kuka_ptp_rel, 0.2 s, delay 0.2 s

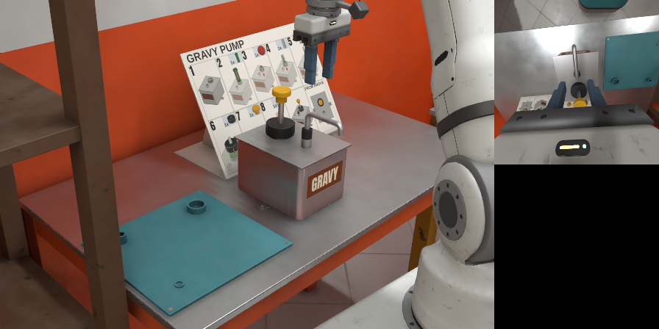R joints 26 34 86 1 60 -31, 596 -256 1053, 0 1 -100, -8 100 1, 40. Torso joints 548. Base. Camera -231 582 1480, 69 -55 -47, -62 -78 1

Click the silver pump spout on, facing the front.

END
